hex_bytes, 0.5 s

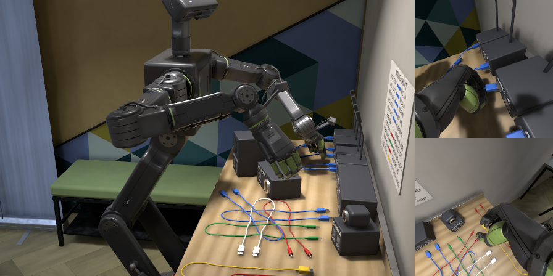R 217 504 1150, 38 84 39, 42 21 -88, 19, tips 15 30 125, 21 64 125, 4 64 125, -12 65 122, -27 67 109. L 483 765 1824, 41 91 -7, -20 1 -98, 0, tips 15 -40 105, 19 -53 107, 6 -43 65, -9 -40 59, -21 -40 53. Base. Camera 794, 0 35 94, 100 0 0

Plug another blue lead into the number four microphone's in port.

7F17F17F17FE8067FDCB380080080080080080080080080080080080080080080089D80B80984E81076EFF28008008008008008008017F27EE7FC7F67F47FD7F87F47FC800802
